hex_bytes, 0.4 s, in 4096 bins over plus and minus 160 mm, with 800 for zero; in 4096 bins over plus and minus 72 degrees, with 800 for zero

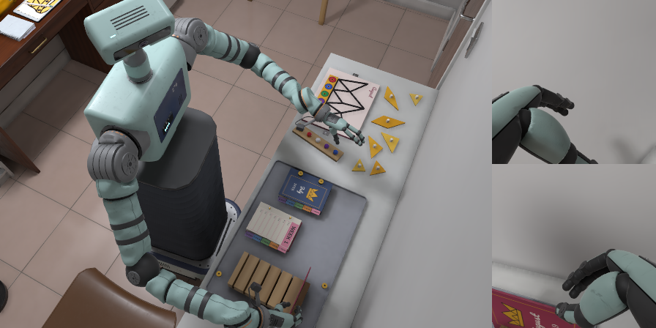R 111 1277 256, 38 75 54, 84 -4 -54, 15, tips 13 26 104, 20 53 105, 6 54 106. L 321 1210 775, 53 75 -39, -61 66 45, 81, tips 13 10 103, 18 -89 104, 3 -90 105. Base. Camera 1438, -1 87 50, 100 2 0

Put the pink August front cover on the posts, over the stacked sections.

7CC8067FD8017ED7D6CFB800800800800800800800800800800800800800800800000800800800800800800800800800800800800
